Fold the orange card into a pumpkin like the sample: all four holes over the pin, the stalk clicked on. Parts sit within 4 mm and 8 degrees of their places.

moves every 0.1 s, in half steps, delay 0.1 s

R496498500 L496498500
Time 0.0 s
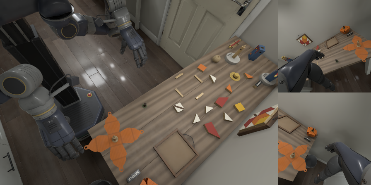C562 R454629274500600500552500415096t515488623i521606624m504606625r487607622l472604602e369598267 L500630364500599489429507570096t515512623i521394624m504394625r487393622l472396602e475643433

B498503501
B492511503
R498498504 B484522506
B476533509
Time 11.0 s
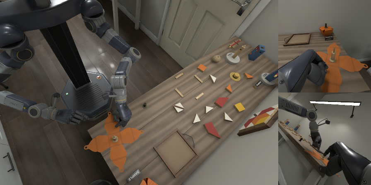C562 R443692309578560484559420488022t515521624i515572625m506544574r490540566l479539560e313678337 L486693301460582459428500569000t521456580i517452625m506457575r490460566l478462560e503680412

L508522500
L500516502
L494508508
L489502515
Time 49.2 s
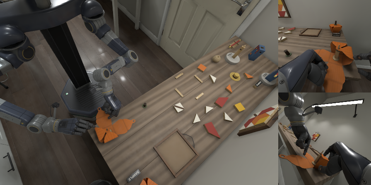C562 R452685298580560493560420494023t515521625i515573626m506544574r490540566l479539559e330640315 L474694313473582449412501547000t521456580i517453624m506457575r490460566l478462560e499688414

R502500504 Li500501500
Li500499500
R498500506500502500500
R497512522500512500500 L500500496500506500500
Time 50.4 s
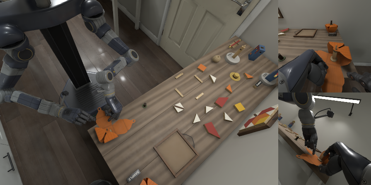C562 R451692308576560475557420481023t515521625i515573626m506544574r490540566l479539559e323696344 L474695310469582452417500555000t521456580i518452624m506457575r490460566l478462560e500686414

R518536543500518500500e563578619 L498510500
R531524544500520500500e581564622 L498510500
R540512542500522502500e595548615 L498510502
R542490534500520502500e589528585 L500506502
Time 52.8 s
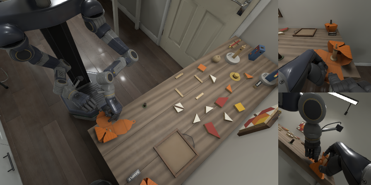C562 R459685321568560458551420468022t515521624i515572626m506544574r490540566l479539559e381713408 L474697310468581451417501555000t521456580i517452624m506457575r490460566l478462560e499687415

Li499496501
Re489508489
Re473516476
Re462520466
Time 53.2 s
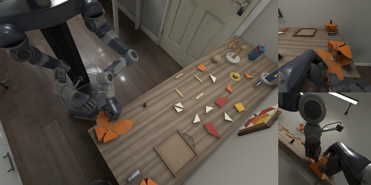C562 R459685321568560458551420468022t515521624i515572626m506544574r490540566l479539559e380713407 L474697310468581451417501555000t521456580i517452624m506457575r490460566l478462560e499687415

Re460518464
R496500504e462514472 L498504502i499496502
R493508518e462506498 L498494502502504500500i499497501
R488514533 L500482502502506500500i499497501
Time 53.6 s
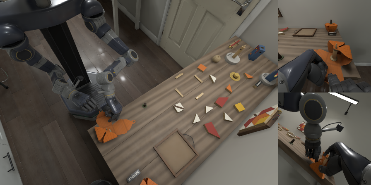C562 R459685321568560458551420468022t515521624i515572626m506544574r490540566l479539559e372717400 L474697310468582452417501556000t521456580i517451625m506457575r490460566l478462560e499687415

R488522535500498500500 L528478490500506500500i499500500
R489534523500494500500 L565482474i501504499
R494542508500494500500 L578494458e514474491
R500542496 L565508446i500502500e507474480
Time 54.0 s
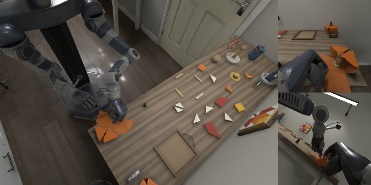C562 R457691327569560460552420470022t515521624i515572626m506544574r490540566l479539559e364716406 L483694306466582453419500559000t521456580i517451625m506457575r490460566l478462560e501684415

R503534490 L538514458
R505524484 L513518481
R509512475 L500516498
R514504467500502500500
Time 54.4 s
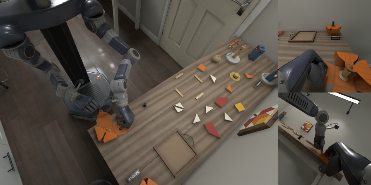C562 R458698324570560461552420470022t515521624i515572626m506544574r490540566l479539559e361717405 L490697298466582453419500559000t521456580i517453624m506457575r490460566l478462560e502681411

R518500459500504500500
R517498455500506500500
R516494459i500500499e462502386 Li500498501
R513480473500504500500
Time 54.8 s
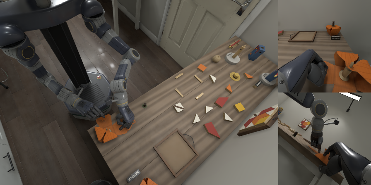C562 R462698315568560458552420469022t515521624i515572626m506544574r490540566l479539559e357720387 L491697298467582453419501558000t521456580i517454624m506457575r490460566l478462560e502681412

R509466485500504500500
R505460488500506500500 Li499497501
R505460486500506498500
R505460484500504498500 Li499497501
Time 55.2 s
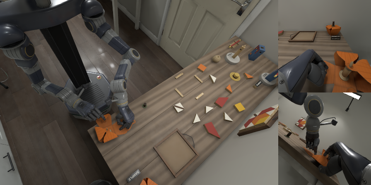C562 R465691310566560456551420467022t515521624i515572625m506544574r490540566l479539559e355719372 L490697298467582453419501558000t521456580i517453624m506457575r490460566l478462560e502681412

R507462480500504500500
R509468479500506500500
R509476481
R507482482 L498504502i499497501
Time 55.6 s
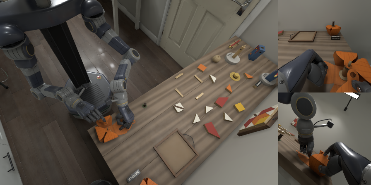C562 R466683306565560454549420465022t515521624i515572625m506544574r490540566l479539559e358717362 L490697298467582453419501559000t521456580i517453624m506457575r490460566l478462560e502681412

R505488482
R505494488 Li499496501
R504498494
Rt500501500
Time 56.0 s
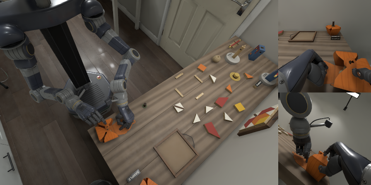C562 R468681302565560454549420465022t515521624i515572625m506544574r490540566l479539559e360715356 L490697298467582453419501559000t521456580i517453624m506457575r490460566l478462560e502681412

hold
Li499495502
hold
R500502500
R500508496 Li499496501
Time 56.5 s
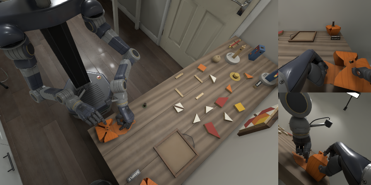C562 R468681302565560454549420465022t515521624i515572625m506544574r490540566l479539559e360715356 L490697298467582453419501559000t521456580i517452624m506457575r490460566l478462560e502681412

R502512496 Li499495501
R502514498 Li499495502
R500516500t499501500 L498500502i499493502
R498518502 L500488500i499497501
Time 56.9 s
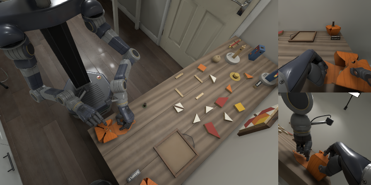C562 R468684301565560454549420465022t515521624i515572625m506544574r490540566l479539559e360715357 L490697298467582453419501559000t521456580i517452624m506457575r490460566l478462560e502681412

R498514502t499500500i500500501 L507482486i499494502
R498506504t501499500 L519488455i500503499
Rt501499500 L523500443
R498498502 L514512465i501506498
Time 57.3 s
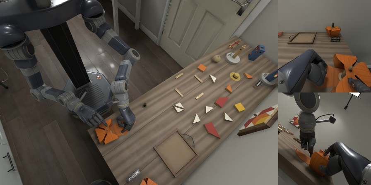C562 R468687302565560454549420465022t515522624i515574626m506544574r490540566l479539559e359716360 L493695294466582453419500559000t521456580i516446626m506457575r490460566l478462560e501678408

R498498500500498500500i500498500 L504514498
R494498498500494500500 L497510522498498500500e507510518
R492498492500488500500 L496500532
R489498491500484500500 L496500532500496500500i499497501
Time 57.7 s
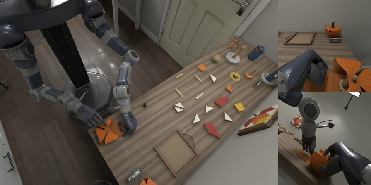C562 R468687301566560455550420466022t515521624i515573626m506544574r490540566l479539559e358715359 L494698291467582453419500558000t521456580i517452624m506457575r490460566l478462560e500678406

R487498489500482500500i500498499 L496500530
R485498485500480500500 L494500532502496500500
R487498483500476500500i500500499 L492502539i500498501
R491498484500472500500 L486502539500496500500
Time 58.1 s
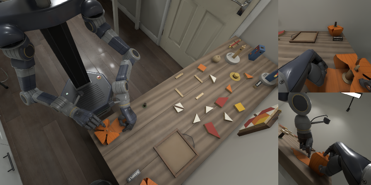C562 R465686299571560464554420473021t515521624i515571625m506544574r490540566l479539559e348710348 L494697298468582452417500556000t521456580i517450625m506457575r490460566l478462560e502681412

R493500486500474500500 L484502539500496500500i500501500
R495502486502478500500 L480502535500496500500i500504499e501512518
R497502486502480500500i500500501 L480502529i500506498e503508514
R497500486500480500500 L479502527502498500500i501506498
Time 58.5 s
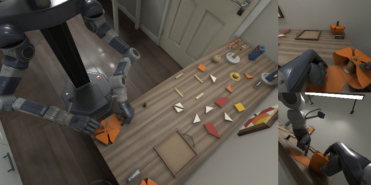C562 R464687296577560478558420484022t515521624i515573625m506544574r490540566l479539559e333683325 L491697306470581451415501553000t521456580i517449626m506457575r490460566l478462560e502685417

R499498486500476500500e529348446 L474502528502496500500i501505498
R501496486500472500500 L466500528500496500500
R501496488500472500500i499499500 L463500524500496502500
R503496490500474500500 L467498520500496500500
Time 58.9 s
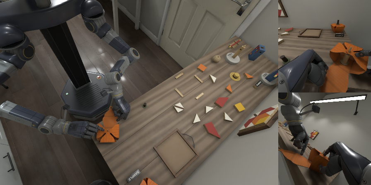C562 R464687292580560492560420494022t515521624i515573626m506544574r490540566l479539559e338650312 L485698311471582450414501551000t521456580i518455623m506457575r490460566l478462560e501688419

R504498492500478500500 L471498514500496500500i499498501
R504498492500482500500 L474500509i499497501
R504498494500484500500 L476500507500498500500
R502498494500488500500 L480500505i500499500
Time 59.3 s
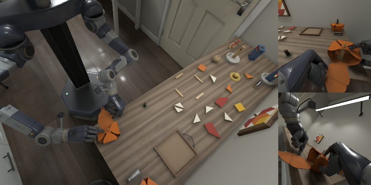C562 R464686290580560506560420504022t515521624i515573626m506544574r490540566l479539559e347641310 L478698314472582449413500549000t521456580i517453624m506457575r490460566l478462560e499690419

R498498496500494500500 L488498503
R492498496
R488488499 L502494504i500498501
R482480503500502500500 L504488504e508490498
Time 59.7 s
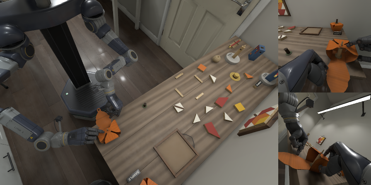C562 R464686289579560511559420508022t515521624i515573626m506544574r490540566l479539559e349640309 L476698315473582449412500548000t521456580i518454624m506457575r490460566l478462560e499690418

R469482516500514500500 L498482500e507484490
R454490529500526500500e419500521 L490482493
R450502543500528500500 L485488491
R461512552500526500500 L490494493
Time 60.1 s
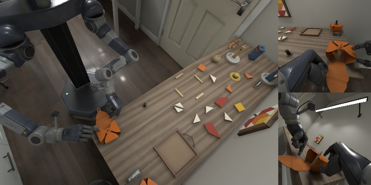C562 R457683291580560502560420501022t515521624i515573626m506544574r490540566l479539559e338638312 L475695314473582449412500548000t521456580i518453624m506457575r490460566l478462560e500687416

R480508537
R495502514500504500500
hold
hold
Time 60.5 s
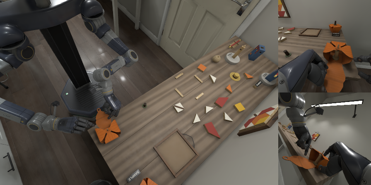C562 R452685298580560493560420494022t515521624i515573626m506543574r490540566l479539559e326647317 L474694313473582449412500548000t521456580i518453624m506457575r490460566l478462560e499687414

hold
hold
R500496502
R502496504 L500498502
hold
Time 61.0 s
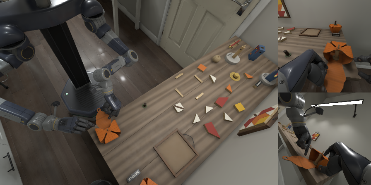C562 R452685298580560493560420494022t515521624i515573626m506543574r490540566l479539559e326646317 L474694313473582449412500548000t521456580i518453624m506457575r490460566l478462560e499687414

hold
hold
R497512518498510500500 L500500496500502500500
R494524536500520500500 L499502490500504500500
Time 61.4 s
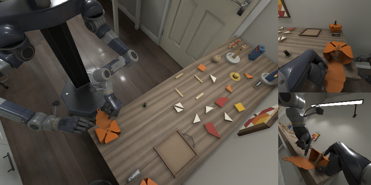C562 R452685298580560492560420494022t515521624i515573626m506543574r490540566l479539559e326647317 L474694313473582449412500548000t521456580i518453624m506457575r490460566l478462560e499687414

R492526540500522500500 L497502490500506500500
R492522537500518500500 L498502492500506500500
R498522536500516500500 L500504494500504500500
R506526538498516500500 L500506496
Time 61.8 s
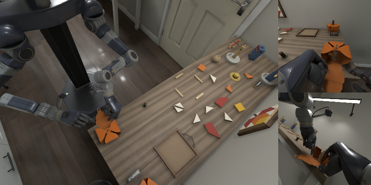C562 R451691306577560480558420484022t515521624i515573626m506543574r490540566l479539559e319677330 L474695310471582451414500552000t521456580i518453624m506457575r490460566l478462560e499686413

R512530537500516500500e544630614 L498508498
R514530539500514500500e552598607 L498508500
R526520539500516500500e572588612 L500508502
R538508540500520500500e595578621 L500508502
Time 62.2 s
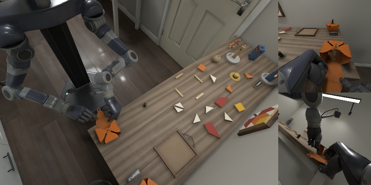C562 R453697313575560471556420478022t515521624i515573626m506543574r490540566l479539559e328706355 L473697310470582451415500552000t521456580i518453624m506457575r490460566l478462560e499687413

R540492534500520500500e598556605 L500506502
R533470524500514500500e586532573 Li499499500
R521466511500508502500e564516538
R510470499e534506502
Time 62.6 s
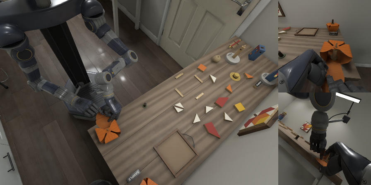C562 R461694319570560462553420471023t515520624i515573626m506543574r490540566l479539559e348718377 L474698310470582450415500552000t521456580i518454624m506457575r490460566l478462560e498687414

R506470494t500501500e510498467
R507468484e501492442 Li499497501
R513470475500502498500t500502500e502488432
R516480469e506486434
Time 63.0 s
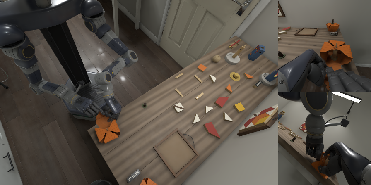C562 R463688316569561461553420471023t515520624i515573626m506543574r490540566l479539559e352718371 L474698310470582450415501552000t521456580i517454624m506457575r490460566l478462560e498687414

R518492465e507486444 Li499496501
R518506463t499502500e506488458
R516514469
R509510481
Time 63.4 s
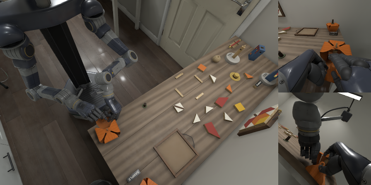C562 R467687308569560461552420470021t515522624i515573626m506543574r490540566l479539559e353715359 L474698310470582450415500552000t521456580i518454624m506457575r490460566l478462560e498687414

R500502500 Li499495502
R483488527
R467478548t500499500 Li499494502
R457482557
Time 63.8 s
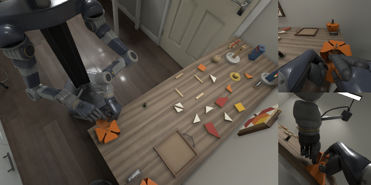C562 R466686311570560461552420470020t515523624i515573626m506543574r490540566l479539559e353715360 L474697310470582450415500552000t521456580i517453624m506457575r490460566l478462560e498687414

R459490554 Li499496501
R476494533 Li499495501
R493496512 L500506500i499496501
R498500502 Li499496501
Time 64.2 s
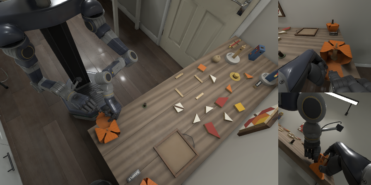C562 R459684320570560460552420470021t515522624i515573626m506543574r490540566l479539559e352719375 L474697310470582450415500552000t521456580i517452624m506457575r490460566l478462560e498687414

Li499497501
hold
Li499496502
hold
Li499497501
